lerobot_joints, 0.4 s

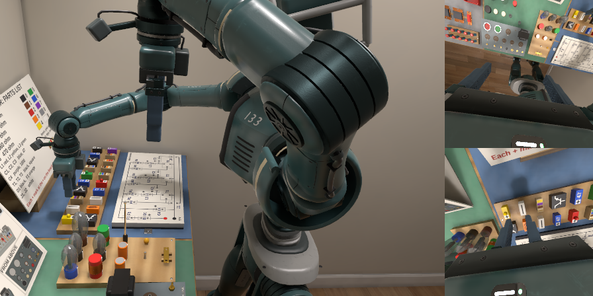R joints 75 30 -84 70 79 -84 40, 558 -185 110, -1 1 -100, 0 -100 -1, 28. L joints 153 40 -110 107 -39 100 -117, 313 162 502, 0 0 -100, 0 -100 0, 110. Torso joints 501. Base. Camera 299 684 724, -17 -87 -45, -98 13 13
{"right_j1.pos": 74.8, "right_j2.pos": 29.7, "right_j3.pos": -83.8, "right_j4.pos": 70.4, "right_j5.pos": 78.6, "right_j6.pos": -84.3, "right_j7.pos": 40.3, "right_grip.pos": 25, "left_j1.pos": 153.4, "left_j2.pos": 40.4, "left_j3.pos": -110.0, "left_j4.pos": 107.0, "left_j5.pos": -38.9, "left_j6.pos": 100.1, "left_j7.pos": -117.4, "left_grip.pos": 100, "t1.pos": 500.6, "forward.pos": 0.0, "left.pos": 0.0, "turn_left.pos": 0.0}

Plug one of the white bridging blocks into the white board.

{"right_j1.pos": 71.2, "right_j2.pos": 29.2, "right_j3.pos": -84.6, "right_j4.pos": 67.6, "right_j5.pos": 76.2, "right_j6.pos": -80.3, "right_j7.pos": 38.7, "right_grip.pos": 25, "left_j1.pos": 153.4, "left_j2.pos": 40.5, "left_j3.pos": -109.9, "left_j4.pos": 107.1, "left_j5.pos": -38.9, "left_j6.pos": 100.1, "left_j7.pos": -117.4, "left_grip.pos": 100, "t1.pos": 500.6, "forward.pos": -0.1, "left.pos": 0.0, "turn_left.pos": 0.0}
